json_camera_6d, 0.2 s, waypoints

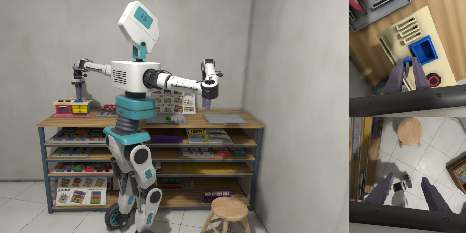R 196 -62 1524, -3 97 26, 17 26 -95, 70. L -838 -169 2154, -2 97 26, -23 25 -94, 22. Base. Camera 565, 2 -97 -26
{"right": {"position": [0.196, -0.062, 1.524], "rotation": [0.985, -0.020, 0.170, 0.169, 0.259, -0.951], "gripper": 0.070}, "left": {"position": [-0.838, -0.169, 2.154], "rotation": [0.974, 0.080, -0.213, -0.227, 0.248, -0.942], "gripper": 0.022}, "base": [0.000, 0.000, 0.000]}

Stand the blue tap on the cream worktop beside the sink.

{"right": {"position": [0.195, -0.062, 1.524], "rotation": [0.985, -0.020, 0.170, 0.170, 0.258, -0.951], "gripper": 0.070}, "left": {"position": [-0.837, -0.168, 2.154], "rotation": [0.790, 0.175, -0.588, -0.613, 0.192, -0.766], "gripper": 0.000}, "base": [0.000, 0.000, 0.000]}
